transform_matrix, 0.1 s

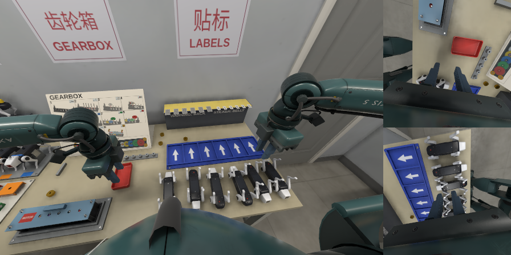R 331 -272 202, -1 0 -100, -100 -8 1, 21. L 357 201 142, 0 1 -100, 100 0 0, 37. Base. Head -8 42. Camera 112 -12 533, 74 -10 -67, -14 -99 0
right matrix: 0.081 -0.997 -0.005 0.331 -0.997 -0.081 0.000 -0.272 -0.001 0.005 -1.000 0.202; gripper: 0.021
left matrix: 0.004 1.000 0.001 0.357 1.000 -0.004 0.005 0.201 0.005 0.001 -1.000 0.142; gripper: 0.037
base: 0.000 0.000 0.000
head: -0.139 0.731

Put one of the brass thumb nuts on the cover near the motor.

left matrix: 0.000 1.000 0.001 0.357 1.000 0.000 0.005 0.200 0.005 0.001 -1.000 0.142
head: -0.140 0.729
